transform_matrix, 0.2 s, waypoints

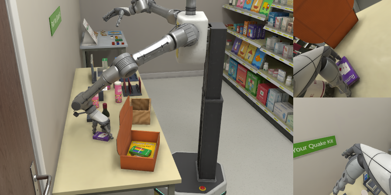R 577 -122 559, 58 50 -64, 78 -58 25, 104, tips 9 -10 133, 25 112 135, 7 113 135, -11 113 131. L 540 447 18, -3 -10 -99, 95 -30 0, 73, tips 9 10 133, 16 -111 135, 7 -47 80, -11 -44 71. Base. Camera 152 1898 907, 8 -91 -41, -100 -9 -1
right matrix: 0.246 0.776 0.581 0.577 0.647 -0.578 0.498 -0.122 0.722 0.254 -0.644 0.559; gripper: 0.104; thumb: 0.009 -0.010 0.133; index: 0.025 0.112 0.135; middle: 0.007 0.113 0.135; ring: -0.011 0.113 0.131
left matrix: 0.303 0.952 -0.031 0.540 0.947 -0.305 -0.103 0.447 -0.108 0.002 -0.994 0.018; gripper: 0.073; thumb: 0.009 0.010 0.133; index: 0.016 -0.111 0.135; middle: 0.007 -0.047 0.080; ring: -0.011 -0.044 0.071
base: 0.000 0.000 0.000

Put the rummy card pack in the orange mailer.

right matrix: 0.246 0.776 0.581 0.577 0.646 -0.578 0.498 -0.122 0.722 0.253 -0.644 0.559
left matrix: 0.304 0.952 -0.030 0.540 0.947 -0.305 -0.102 0.448 -0.107 0.003 -0.994 0.018; gripper: 0.066; thumb: 0.010 0.004 0.134; index: 0.016 -0.107 0.136
